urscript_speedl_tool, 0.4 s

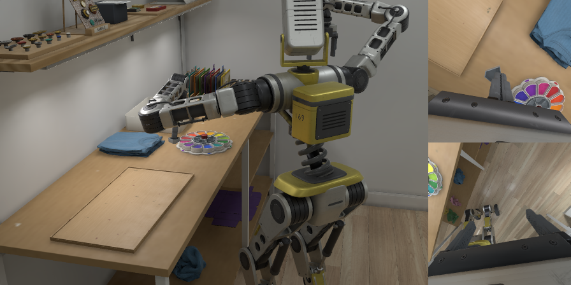R 424 434 2085, 0 100 0, 88 0 47, 110. L -167 686 1868, -14 99 -1, -8 0 100, 1. Base. Camera 1588, -1 36 93, 100 2 0

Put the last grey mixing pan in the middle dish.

speedl(in_tool([0.000, 0.000, 0.000, 0.00, 0.00, 0.00]), a=5) # right
rq_move(0) # right
speedl(in_tool([-0.142, 0.238, -0.020, -0.06, 0.00, 0.44]), a=5) # left
rq_move(255) # left
set_base([0.000, 0.000, 0.000])
